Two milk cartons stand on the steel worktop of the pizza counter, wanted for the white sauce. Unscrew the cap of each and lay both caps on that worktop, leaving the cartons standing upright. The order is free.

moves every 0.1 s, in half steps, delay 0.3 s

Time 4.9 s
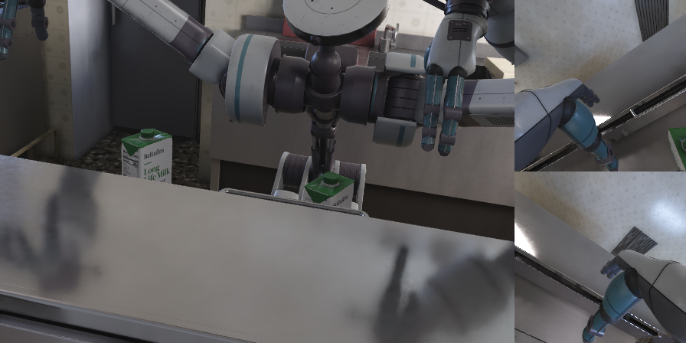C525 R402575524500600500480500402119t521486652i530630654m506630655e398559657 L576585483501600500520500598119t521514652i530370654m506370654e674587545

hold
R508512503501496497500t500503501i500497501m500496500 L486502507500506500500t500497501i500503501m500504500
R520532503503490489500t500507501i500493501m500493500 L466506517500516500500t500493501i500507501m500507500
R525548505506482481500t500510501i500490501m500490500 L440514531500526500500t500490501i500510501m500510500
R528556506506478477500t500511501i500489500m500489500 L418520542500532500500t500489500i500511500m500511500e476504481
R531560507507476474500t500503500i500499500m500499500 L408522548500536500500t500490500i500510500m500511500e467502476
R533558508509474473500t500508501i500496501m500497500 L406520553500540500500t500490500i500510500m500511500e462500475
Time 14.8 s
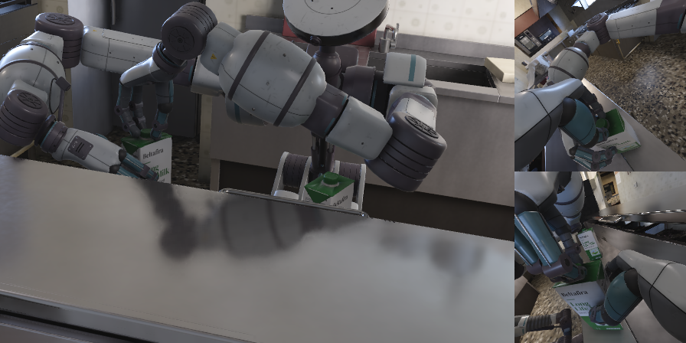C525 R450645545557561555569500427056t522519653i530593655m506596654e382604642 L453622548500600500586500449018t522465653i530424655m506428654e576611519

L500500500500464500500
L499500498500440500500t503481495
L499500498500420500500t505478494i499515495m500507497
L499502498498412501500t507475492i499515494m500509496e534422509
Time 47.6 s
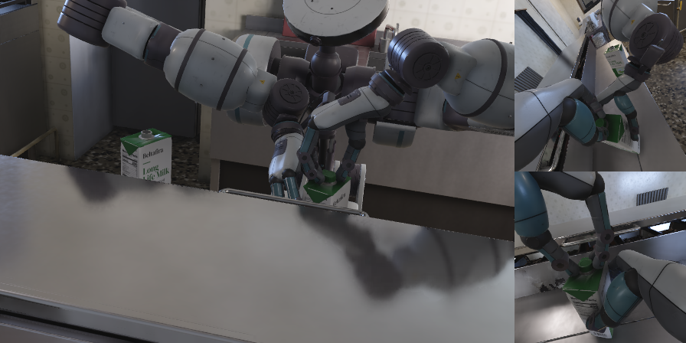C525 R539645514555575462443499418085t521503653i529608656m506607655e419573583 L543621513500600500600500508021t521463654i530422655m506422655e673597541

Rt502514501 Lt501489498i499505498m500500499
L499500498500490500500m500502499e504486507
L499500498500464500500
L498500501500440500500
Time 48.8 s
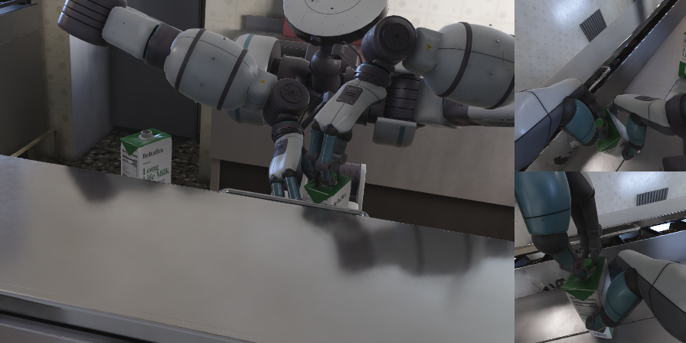C525 R539645514555575462444499417084t522503653i529608656m506607655e419573583 L542621512499600501543499590018t521462653i530424655m506423654e668589540

L499502498500398496500e398428481
L499502498500404496500e404432489
L501502497500408496500e411436497
L502502499501404497500e412414516
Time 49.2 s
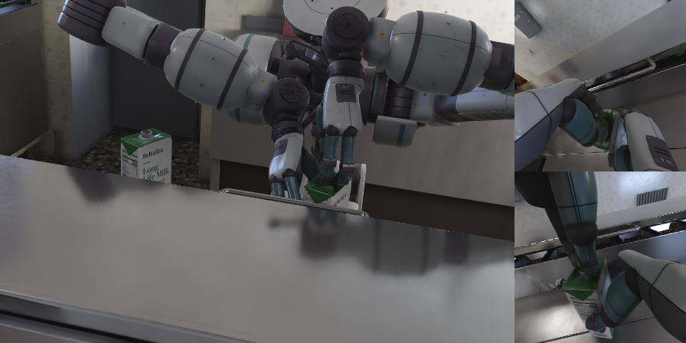C525 R539645514555575462444499417084t522503653i529608656m506607655e419573583 L542621512498600501479499598018t521462653i530423655m506423654e654580536

L502502499501402497500e414400533
L502500499501414497500e425418534
L502498499501434497500e445448524
L501494497501464497500
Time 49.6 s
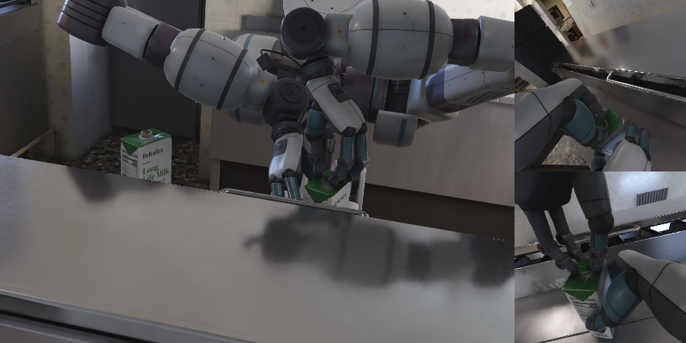C525 R539645514555575462444499417085t521503653i529608656m506607655e419573583 L542621511498600500420499561018t521462653i530423655m506423654e636564536

L502490499e488484508
L500484500e497484511
L500478500e500484513
L498478501501500502500e500484513
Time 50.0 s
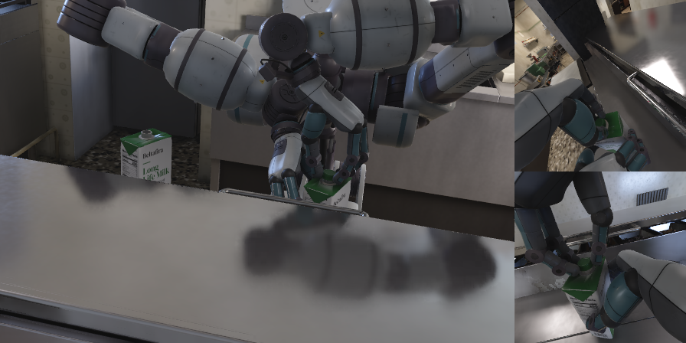C525 R539645514555575462443499418085t521503653i529608656m506607655e419573583 L542620511500600500403500525018t521462653i530423655m506423654e625552541

L500480500e501486511
hold
hold
L499500498
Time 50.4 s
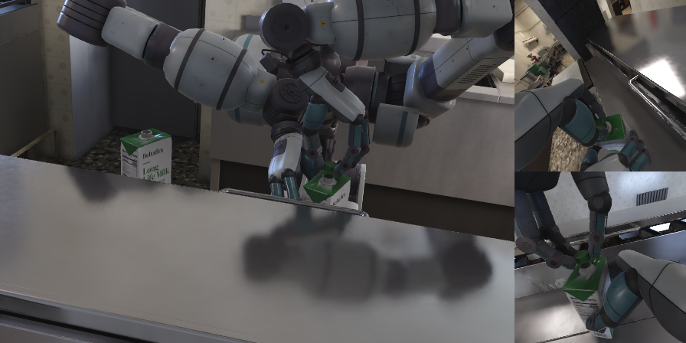C525 R539645514555575462443499418084t521503653i529608656m506607655e419573583 L542615511499600500403499525018t521462653i530423655m506423654e624548544

hold
Rt501510501m500493499 L507500496500504500500
Rt500502500m500498500 L529498494500512500500
Rt500499500i500501500m500501500 L553496489500518500500
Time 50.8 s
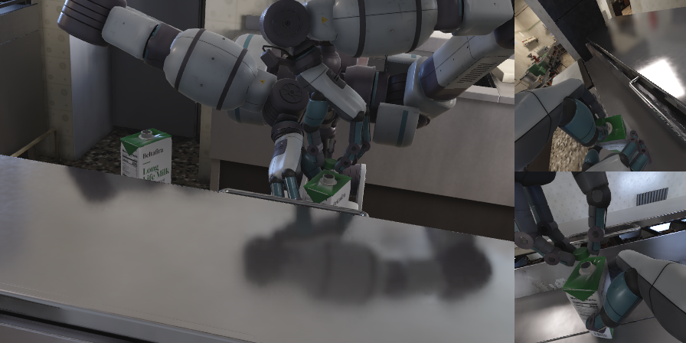C525 R539645514555575462443499418084t521503653i529608656m506607655e419573583 L542615511499600500403499525018t521462653i530423655m506423654e624548544

L573492485498526501500
R502500499t500501500i500502500m500501500 L584492484500532500500e602532515
Rt501501500i500502500m500501500 L588498484499534498500e608540516
Rt501498500i500504500m500504500 L586512483499534498500
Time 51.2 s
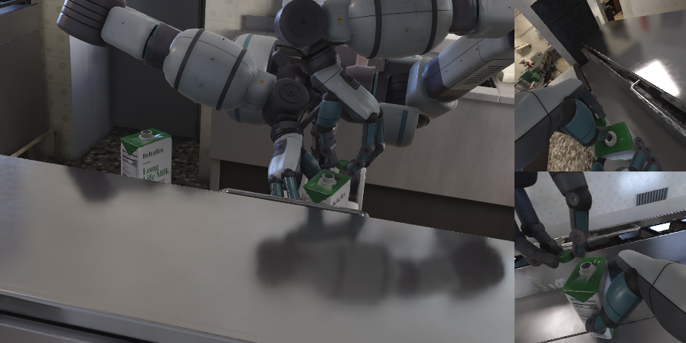C525 R539645514555574462443499418088t521500653i529608656m505608655e419573583 L550614509499600500406499535018t521462653i530423655m506423654e631549545

Rt501494501i500509500m500510500 L578530485499534498500
R496496502t502492500i500510500m500515500 L570548486500534500500
R482478509t502492499i500513499m500515500e473522517 L553566488500534500500e580576506
R471462517t502491497i500510499m500511500e458524536 L536576491500534500500e569582498
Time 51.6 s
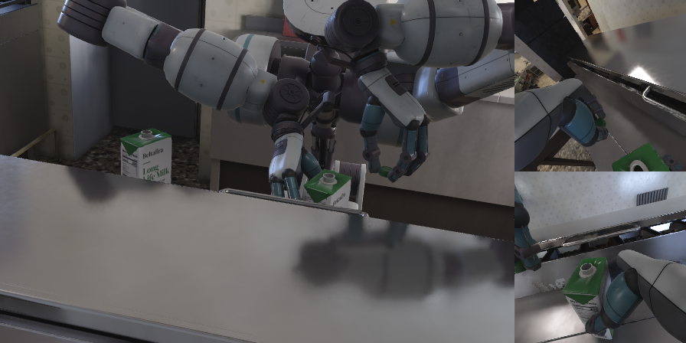C525 R539645514555574462443499417093t520497653i529611656m505610655e419573583 L568615506500600500418500557018t521462653i530423655m506423654e653557549

R462456522 L517586493499534498500e554570499
R464454526t500498500 L508586498497534499500e543554505
R470456525t499503501 L504584503498534501500e538564500
R478466518t499504502 L501582502501534502500e538580496
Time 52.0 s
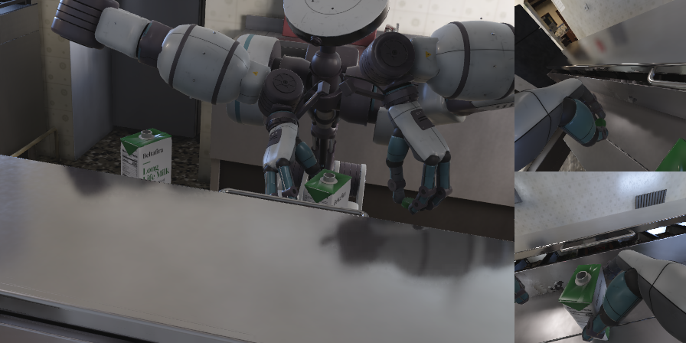C525 R535640516555575462443499418119t522486651i529627654m505627655e414576587 L579630503500600500436500576018t521462653i530423655m506423654e671572551

R488484506i501503499 L501578497501534502500
L501572497498534501500
L500562500498534501500
R501500502 L501554502500534500500
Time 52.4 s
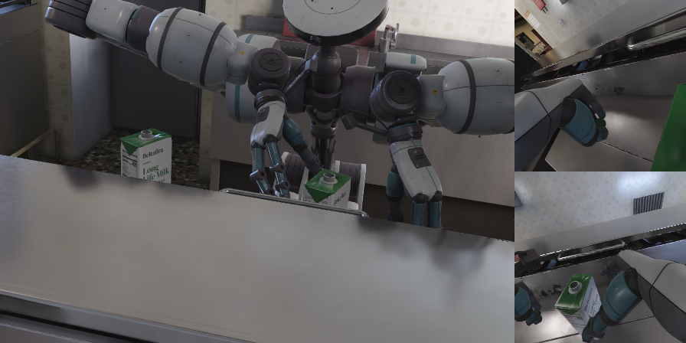C525 R529631521555574462443499418119t522487652i529625655m505628655e407574598 L579650504500600500460500592018t521462653i530423655m506423654e681590551

L500548500501534502500e533528524
L500542500499532503500
L499534498499526503500
L500528500501518502500
